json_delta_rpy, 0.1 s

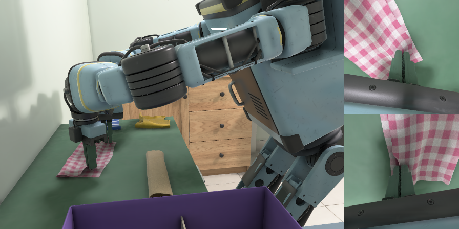R 515 -86 803, 0 0 -100, 100 10 0, 2. L 543 102 805, 0 -1 -100, -62 79 -1, 2. Base. Camera 396 865 1153, -10 -95 -28, -99 11 -4

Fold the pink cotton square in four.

{"right": {"position": {"x": 0.0, "y": -0.5, "z": -2.5}, "grip": 0.03}, "left": {"position": {"x": 0.4, "y": 0.0, "z": -2.6}, "grip": 0.01}}
